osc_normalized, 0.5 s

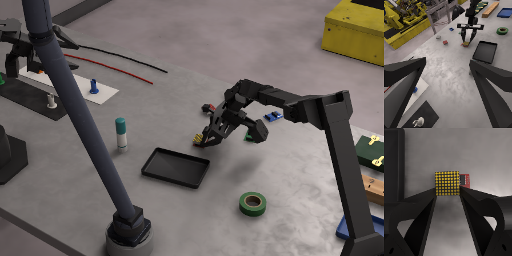R 383 10 16, -9 47 -88, 99 17 -1, 32. L 263 317 242, 59 -65 -48, -80 -56 -23, 66. Camera -643 -467 905, 71 36 -60, 46 -89 1

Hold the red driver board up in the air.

[-0.002, -0.005, 0.033, -0.004, 0.004, -0.008, 0.37, 0.030, -0.055, -0.030, 0.019, 0.037, -0.020, -1.00]
